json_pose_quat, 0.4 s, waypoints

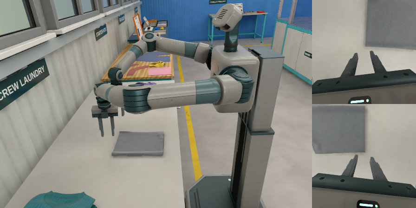R 690 -99 962, 7 1 -100, 98 -17 7, 45. L 708 120 961, 7 0 -100, -98 -18 -6, 45. Base. Camera 361 1100 1632, 7 -89 -46, -100 -4 -6
{"right": {"position": [0.690, -0.099, 0.962], "rotation": [0.020, 0.765, 0.643, 0.029], "gripper": 0.045}, "left": {"position": [0.708, 0.120, 0.961], "rotation": [0.020, -0.767, 0.641, -0.026], "gripper": 0.045}, "base": [0.000, 0.000, 0.000]}

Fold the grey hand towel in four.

{"right": {"position": [0.696, -0.078, 0.883], "rotation": [-0.027, 0.718, 0.695, -0.028], "gripper": 0.042}, "left": {"position": [0.700, 0.102, 0.882], "rotation": [-0.029, -0.714, 0.699, 0.025], "gripper": 0.041}}
